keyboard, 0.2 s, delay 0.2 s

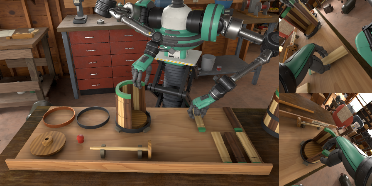R 10 481 879, -6 100 -1, -69 -5 -73, 32, tips 14 24 125, 24 70 126, 6 70 125, -10 40 66, -21 39 60. L 289 652 854, 0 100 0, 100 0 -3, 29, tips 15 -25 124, 23 -68 125, 6 -68 125, -10 -40 59, -21 -40 54. Base. Camera 1440, 0 52 86, 100 1 0

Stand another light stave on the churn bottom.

R> r15 L> a1 r16 w1 e1 x15 ring -1 -1 0 little 0 -1 -2
